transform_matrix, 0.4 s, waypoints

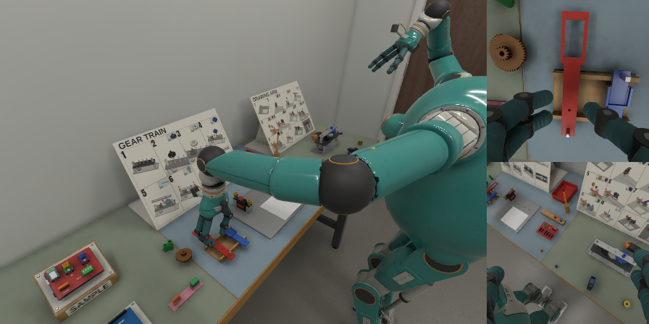R 287 -199 406, 45 44 -78, 61 -79 -9, 126, tips 0 -75 146, 12 74 147, -12 74 147. L 416 582 62, -1 6 -100, 0 -100 -6, 30, tips 0 24 146, 12 -23 147, -12 -23 146. Base. Camera 31 897 589, 57 -64 -51, -76 -65 -2
right matrix: 0.654 0.608 0.450 0.287 0.430 -0.789 0.439 -0.199 0.622 -0.094 -0.778 0.406; gripper: 0.126; thumb: 0.000 -0.075 0.146; index: 0.012 0.074 0.147; middle: -0.012 0.074 0.147
left matrix: 1.000 0.004 -0.008 0.416 0.004 -0.998 0.063 0.582 -0.008 -0.063 -0.998 0.062; gripper: 0.030; thumb: 0.000 0.024 0.146; index: 0.012 -0.023 0.147; middle: -0.012 -0.023 0.146
base: 0.000 0.000 0.000

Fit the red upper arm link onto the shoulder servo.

right matrix: 0.654 0.607 0.450 0.287 0.430 -0.789 0.439 -0.199 0.622 -0.093 -0.778 0.406
left matrix: 1.000 0.008 -0.007 0.413 0.008 -0.998 0.066 0.581 -0.006 -0.066 -0.998 0.024; gripper: 0.031; thumb: 0.000 0.025 0.146; middle: -0.012 -0.024 0.146
